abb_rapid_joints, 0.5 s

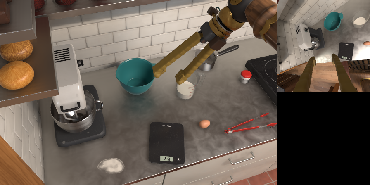R joints -1 -6 99 31 77 5, 597 170 486, 16 50 -85, -10 -85 -52, 77. Camera 91 438 1098, 59 -18 -79, -29 -96 1
MoveAbsJ [-1.1,-6.1,99.1,30.7,77.5,5.4], vmax, fine, tool0;
g_MoveTo 77.1;

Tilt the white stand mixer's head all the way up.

MoveAbsJ [-1.9,-6.5,115.8,58.9,59.4,-9.9], vmax, fine, tool0;
g_MoveTo 27.1;
